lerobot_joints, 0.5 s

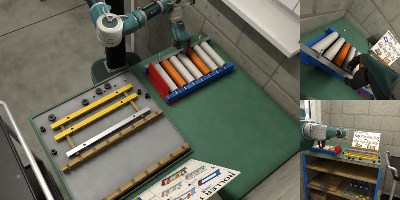R joints 85 2 -94 112 46 -100 99, 423 164 82, 4 -6 -100, 99 12 4, 29, tips 15 26 124, 24 72 125, 7 69 125, -10 41 62, -21 39 56. Torso joints 638. Base. Camera 1122 -354 1013, -45 25 -86, 40 91 5
{"j1.pos": 84.6, "j2.pos": 2.3, "j3.pos": -93.5, "j4.pos": 111.8, "j5.pos": 45.7, "j6.pos": -99.9, "j7.pos": 99.0, "grip.pos": 31, "thumb_x.pos": 15.0, "thumb_y.pos": 26.3, "thumb_z.pos": 124.5, "index_x.pos": 24.0, "index_y.pos": 72.1, "index_z.pos": 125.4, "middle_x.pos": 6.6, "middle_y.pos": 69.4, "middle_z.pos": 125.2, "ring_x.pos": -9.7, "ring_y.pos": 41.0, "ring_z.pos": 61.5, "little_x.pos": -21.3, "little_y.pos": 39.4, "little_z.pos": 55.6, "t1.pos": 637.8, "forward.pos": 0.0, "left.pos": 0.0, "turn_left.pos": 0.0}

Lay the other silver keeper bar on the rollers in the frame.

{"j1.pos": 89.4, "j2.pos": 14.9, "j3.pos": -88.1, "j4.pos": 118.7, "j5.pos": 48.9, "j6.pos": -98.0, "j7.pos": 92.1, "grip.pos": 23, "thumb_x.pos": 15.3, "thumb_y.pos": 32.0, "thumb_z.pos": 123.2, "index_x.pos": 23.9, "index_y.pos": 67.5, "index_z.pos": 125.3, "middle_x.pos": 6.6, "middle_y.pos": 66.5, "middle_z.pos": 125.1, "ring_x.pos": -9.6, "ring_y.pos": 40.1, "ring_z.pos": 66.7, "little_x.pos": -21.4, "little_y.pos": 38.6, "little_z.pos": 59.9, "t1.pos": 635.7, "forward.pos": 0.1, "left.pos": -0.2, "turn_left.pos": 0.0}
